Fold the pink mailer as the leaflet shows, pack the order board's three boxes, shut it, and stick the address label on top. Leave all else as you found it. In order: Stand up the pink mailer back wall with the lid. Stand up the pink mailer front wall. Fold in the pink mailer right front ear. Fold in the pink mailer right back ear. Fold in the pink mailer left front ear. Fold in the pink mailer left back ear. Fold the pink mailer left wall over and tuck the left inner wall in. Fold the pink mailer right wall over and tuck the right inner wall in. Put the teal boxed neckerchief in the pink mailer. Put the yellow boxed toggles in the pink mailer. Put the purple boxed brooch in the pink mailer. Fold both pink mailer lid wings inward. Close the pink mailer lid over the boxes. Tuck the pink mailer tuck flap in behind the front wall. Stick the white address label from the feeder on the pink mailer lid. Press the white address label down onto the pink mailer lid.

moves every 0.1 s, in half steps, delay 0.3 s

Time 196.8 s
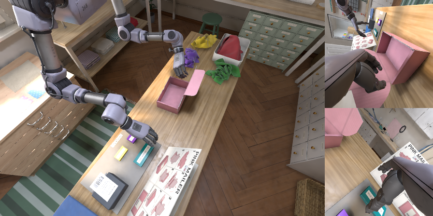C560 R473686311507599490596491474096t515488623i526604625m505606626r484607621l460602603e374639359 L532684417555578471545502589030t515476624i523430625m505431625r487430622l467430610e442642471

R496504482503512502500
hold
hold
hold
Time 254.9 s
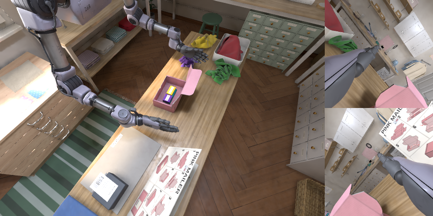C560 R504674340579504561561507421029t556604575i530643598m505653602r480644598l456621586e383642364 L548674439506504400400493493029t556396574i530357597m505347602r480355597l456378586e452642515

R520478564495506479500 L462476443487494483500
R522478565494504481500 L464478441490494483500
R530488564497502488500 L471488434494496488500
R539500558 L484498431
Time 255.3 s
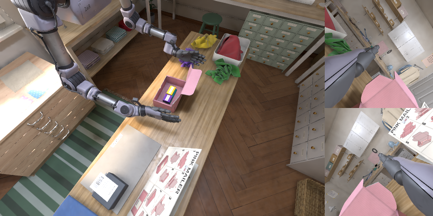C560 R508670354582495557557496418029t556604574i530643597m505653602r480644598l456622585e384644373 L541670427511495401401504488029t556396574i530357597m505347602r480355597l456378586e446644508

R530498554 L481498441
R506496549 L467498464
R490498547500500500500 L458500477
R491500546 L460498476
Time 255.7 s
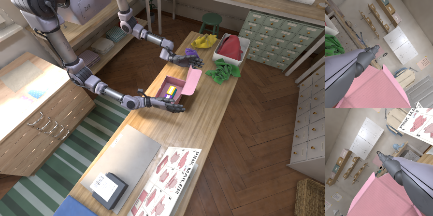C560 R515667367582489556555490417029t556604574i530643597m505653602r480644598l456622585e390646383 L535667413514490401402510485029t556396574i530357597m505347602r480355597l456378586e441646497

R501498543 L468498472
R504498542l500499501 L471498469
R506498536 L477500471
R506500529l500499501 L483498475
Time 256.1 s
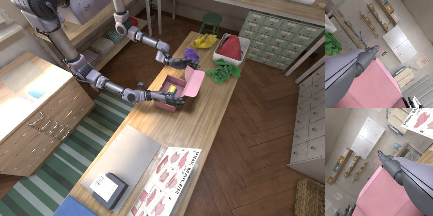C560 R514667377582490556555490417029t556604574i530643597m505653602r480644598l456622585e389646392 L527666407514491401402510485029t556396574i530357597m505347602r480355597l456378585e434646491

R505500516l500499502 L491498486
Rl500499502 Ll500502502
Rl501498504
Ll501504504
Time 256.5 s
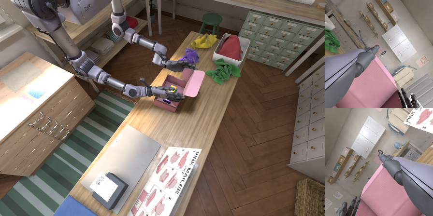C560 R515666384583490556555490417029t556604574i530643597m505653602r480645597l455624582e390645399 L523666402514491401402510485030t556396574i530357597m505346602r480355597l455375582e429645486

Lr500501502
Rl501496504 Ll501503504
Rl501496505 Lm500501501l501504505
Rr500499502 Lr500502503
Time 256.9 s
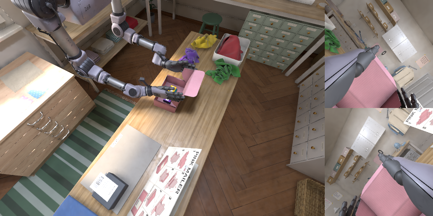C560 R515666384583491555554490417029t556604574i530643597m505653602r480645597l455624583e390645400 L523666402514491401402510485030t556396574i530357597m505346601r480355596l455376582e429645486

Rl501496504
Rl501497503 Lm500501501r500503503l501504505
Rr500500499l501496504 Lr501505505l501505506
Rr500499500 Lr501506506l501505506
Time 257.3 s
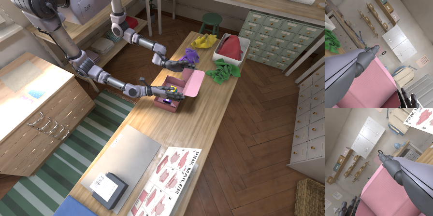C560 R515666384583491555554489417029t556604574i530643597m505653602r480645597l456623584e390645400 L523666402515491401402510484030t556396574i530357597m505346602r480354596l455376582e429645486

Rr500500499l501497502 L499500494r500502502l501505506
Rr500499502l501497502 Ll501506507
R504498505r500498503l501497502 Lr500501500
R500500507r500499502l500498501 L492500497m500499499r500501499
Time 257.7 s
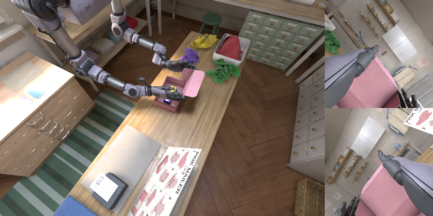C560 R515667384583491555554489416029t556604574i530643597m505653602r480645597l456622585e390645400 L523666402515491402402511484029t556396574i530357597m505347602r480356599l456378584e429645486

R485502514l500499500 L479504502r500501499
R470506520504494498500m500499501l500499499 L464508508r500501499
R462514522m500499502r500497503l500499499 L457514511r500501498
R461518523m500500501r501496504l500499499 L458518514r500500497
